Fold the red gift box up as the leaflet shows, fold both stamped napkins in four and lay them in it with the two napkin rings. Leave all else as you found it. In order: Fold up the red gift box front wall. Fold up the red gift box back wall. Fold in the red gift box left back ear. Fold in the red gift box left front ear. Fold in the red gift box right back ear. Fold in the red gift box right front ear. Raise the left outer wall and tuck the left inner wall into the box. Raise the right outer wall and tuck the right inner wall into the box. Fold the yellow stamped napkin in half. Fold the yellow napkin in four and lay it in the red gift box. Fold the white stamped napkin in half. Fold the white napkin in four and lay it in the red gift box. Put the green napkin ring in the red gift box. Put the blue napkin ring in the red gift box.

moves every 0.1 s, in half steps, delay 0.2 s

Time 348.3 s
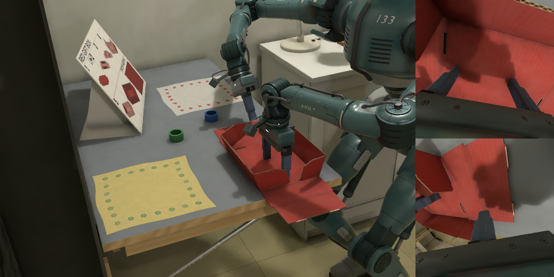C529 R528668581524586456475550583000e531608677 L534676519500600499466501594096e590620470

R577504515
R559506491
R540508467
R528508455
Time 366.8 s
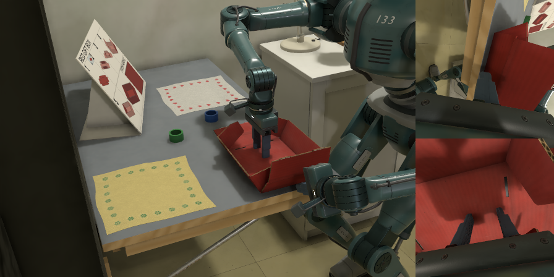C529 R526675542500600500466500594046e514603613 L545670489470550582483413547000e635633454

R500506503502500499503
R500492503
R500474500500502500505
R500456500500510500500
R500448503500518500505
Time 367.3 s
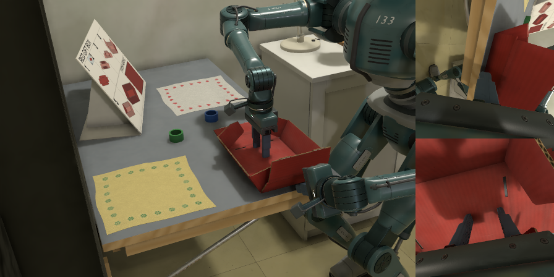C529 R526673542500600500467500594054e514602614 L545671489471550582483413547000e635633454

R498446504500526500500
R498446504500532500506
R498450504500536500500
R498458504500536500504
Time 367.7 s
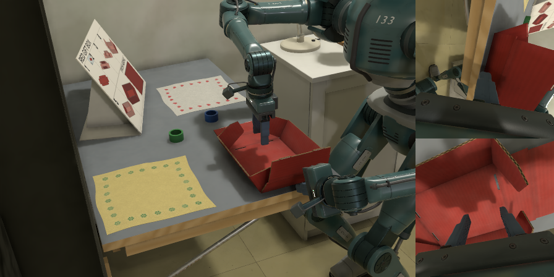C529 R526661543500600500484500599065e514596616 L545670489470550582483413547000e635633454

R497468505500534500500
R496478508500534500500
R494482512500536500500
R494486518500536500505
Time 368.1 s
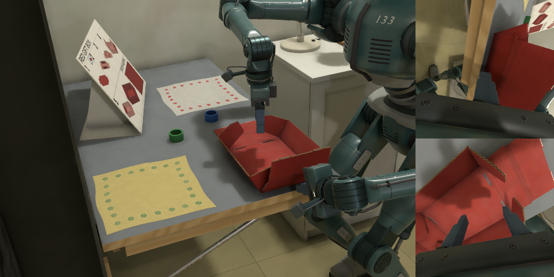C529 R525654544500600500508500600069e514593617 L545671489470550582483413547000e635633454

R494490521500534500500
R494494521500534500503
R492494519500534500500
R492496519502534499503
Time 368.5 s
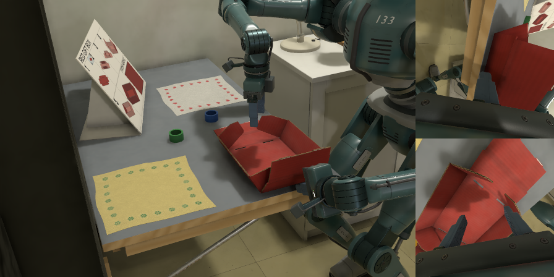C529 R524651548500600500537500593077e514591622 L545671489471550582483413547000e635633454

R492498519502534499500e501490517
R494498521500536500500
R495498519500536500500
R494502518500534500504
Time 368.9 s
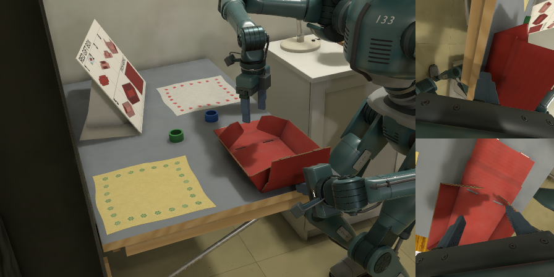C529 R522651552501600500557500582080e514589625 L545671489471550582483413547000e635633454

R494504515501534502500
R494506512501534502500
R496508511500534500500
R498510510500534500500
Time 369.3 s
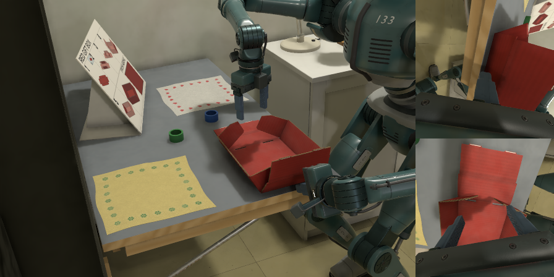C529 R521651556500600500577500564084e514589629 L545671489471550582483413547000e635633454

R496512508500534500500
R496514508500530500500
R498512507500522500500
R498506504500514500500
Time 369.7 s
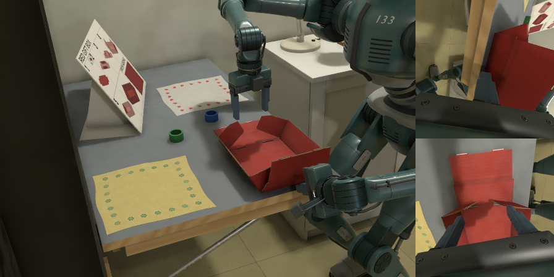C529 R520653558500600500591500542084e514589631 L545671489471550582483413547000e635633454

R498502501500508500500
hold
hold
R500504500
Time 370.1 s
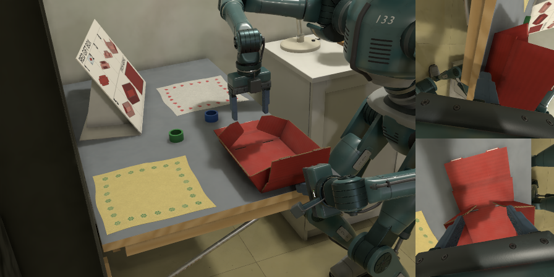C529 R520654559500600500594500533084e514590632 L545671489471550582483413547000e635633454

R500506500
R500510500
R502514499500500500493
R502514499
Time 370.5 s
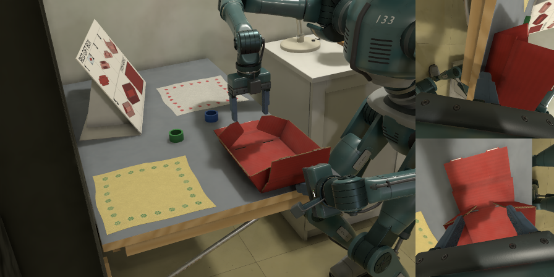C529 R520655559500600500594500534084e514591632 L545671489471550582483413547000e635633454

R500510500500500500490
R500506500
R500506500500500500492
R500508500
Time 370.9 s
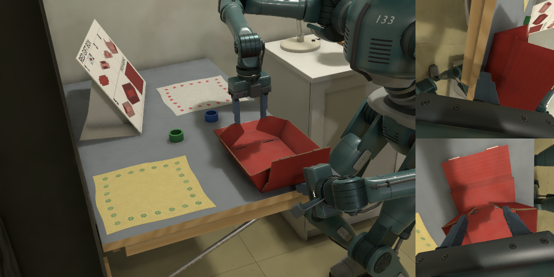C529 R520658558500600500594500534069e513592632 L545671489471550582483413547000e635633454

R500508500500500500493
R500508500
R500508500500498500492
R500510500
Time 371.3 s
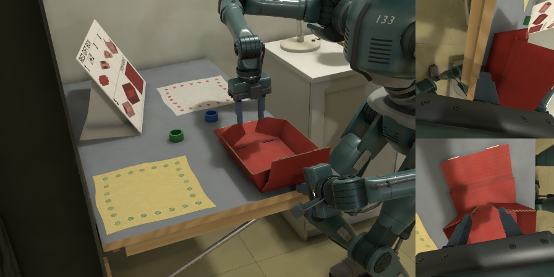C529 R520659558500600500594500533054e513592632 L545671489470550582483413547000e635633454

R500508500500500500493
R500510500
R500510500500500500493e500498500
R500512500e500498500
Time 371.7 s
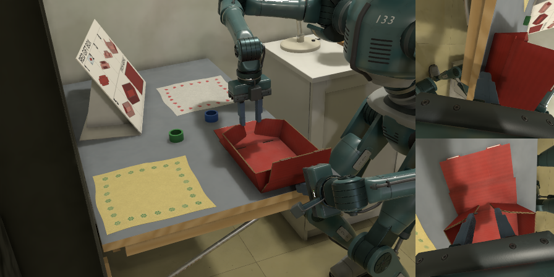C529 R520660558500600500594500534038e513593631 L545671489470550582483413547000e635633454

R500510500499500498493
R500512500
R500512500
R500514500
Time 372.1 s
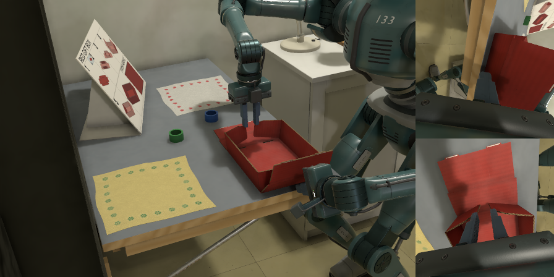C529 R520662559500600500594500534023e513593631 L545671489471550582483413547000e635633454

R500514500
R500514500
R500514500
hold
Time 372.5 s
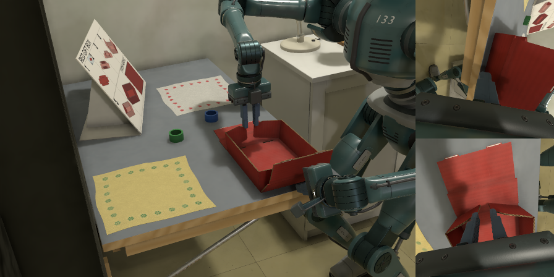C529 R520663559500600500594500534022e513593631 L545671489470550582483413547000e635633454

hold
L498498501
L497496505
L495490509
L494488515
